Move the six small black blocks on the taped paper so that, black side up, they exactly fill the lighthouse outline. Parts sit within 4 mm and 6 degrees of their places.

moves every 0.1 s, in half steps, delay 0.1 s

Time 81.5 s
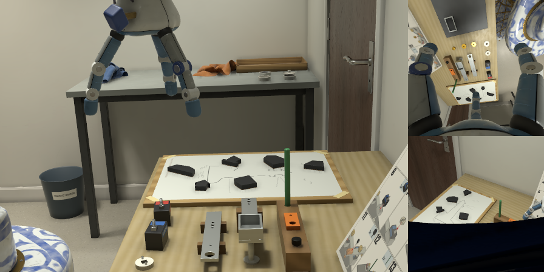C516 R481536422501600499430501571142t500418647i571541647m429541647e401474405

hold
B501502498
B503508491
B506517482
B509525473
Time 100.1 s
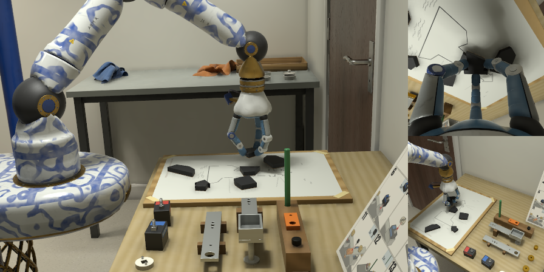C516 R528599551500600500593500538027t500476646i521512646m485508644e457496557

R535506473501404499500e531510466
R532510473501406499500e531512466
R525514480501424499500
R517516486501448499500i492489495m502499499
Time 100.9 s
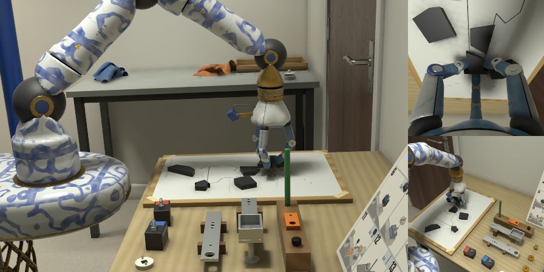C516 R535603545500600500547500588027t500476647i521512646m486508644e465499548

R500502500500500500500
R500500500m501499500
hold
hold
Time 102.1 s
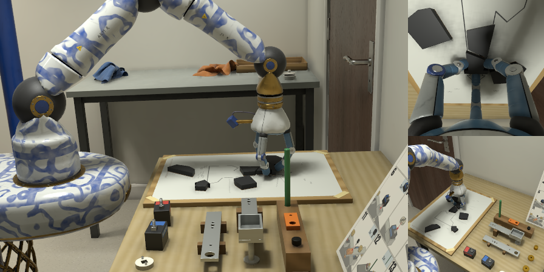C516 R534608546500600500551500586028t500476647i521512646m485508644e466501549

R499502501
Rm500498499
hold
hold
Rt500505498i496494498m501499500
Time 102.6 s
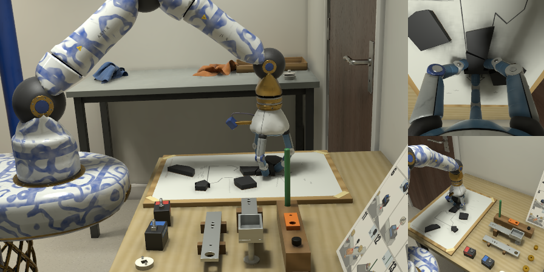C516 R534608546500600500551500586028t500476646i521512646m485508644e466501549

Rt500499500i499500500m501501500
R500498500i501500500m500501500
Rt500498500i501501500m499502500
R500496500t500498500i502500499m497502500
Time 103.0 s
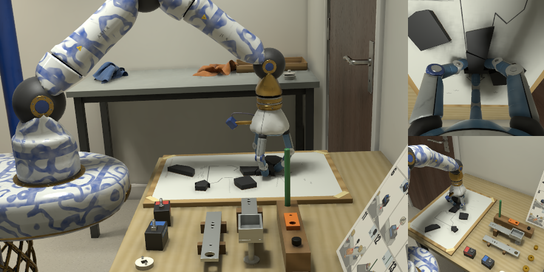C516 R534608546500600500551500586031t500474647i523513647m485509644e466501549

R500494500t500497500i502501500
R500486500t500495500i505502500m492505502
R499476499499498501500t500496500i504502500m491505502
R492464491500490500500
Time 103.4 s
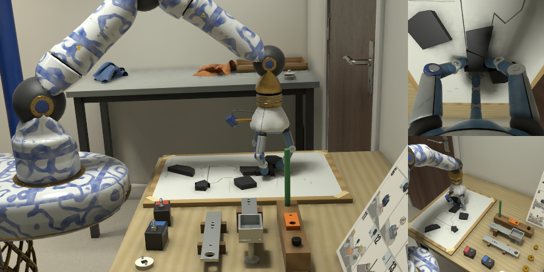C516 R534605546500600500551500586042t500469647i526515647m478513645e465500549

R482460481500476500500i501501500m495503501
R466470461500452500500
R452488446500430500500
R444498437501418499500
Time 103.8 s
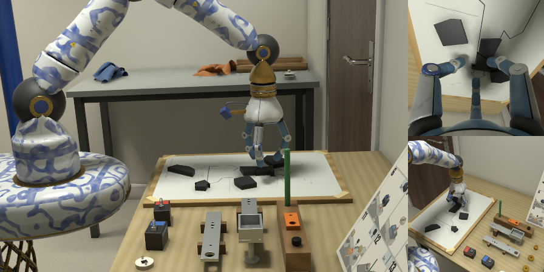C516 R528600539500600500521500598046t500468647i527516647m473515646e459493542

R445502439500422500500e470468459
R458512452500440500500
R474520472499462501500
R488516487499482501500
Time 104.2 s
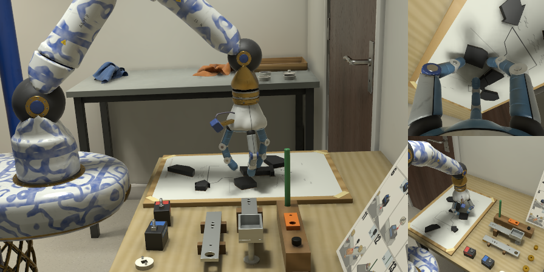C516 R518602529500600500477500597046t500468647i527516647m473515646e455488535

R496508496500494500500
hold
hold
R500500500
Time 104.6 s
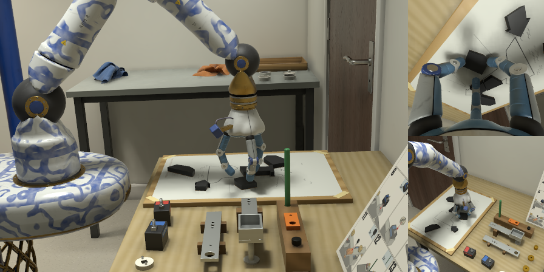C516 R518603528500600500474500597046t500468647i527516647m473515646e456488535

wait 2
R500502500t500495500i505503500m495503500
Rt500491500i508504500m491505500
R500506500i507504500
R497512500m495503500
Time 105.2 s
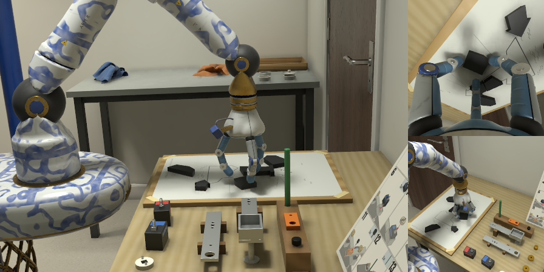C516 R518604528500600500474500597061t500461647i533519647m467519646e456489535

R497518500
R500520500
R500516500
R500510500
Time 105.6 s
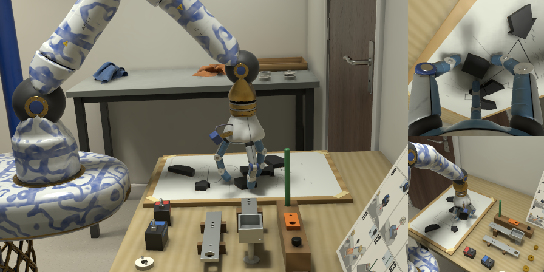C516 R518608528500600500474500597065t500460647i535520647m465520646e458490535

R500504500
hold
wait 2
Rt500506500i495497500m505497500
Rt500511500i490494500m509495500
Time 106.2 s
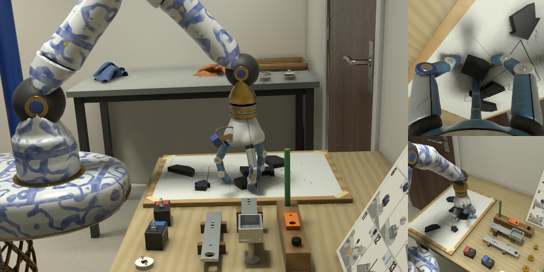C516 R518608528500600500474500597065t500460647i535520647m465520646e458490535

Rt500511500i490494500m510494500
Rt500503499i496498499m504498499
Rt500505498i493496497m507496498
Rt500508497i489494496m511494496
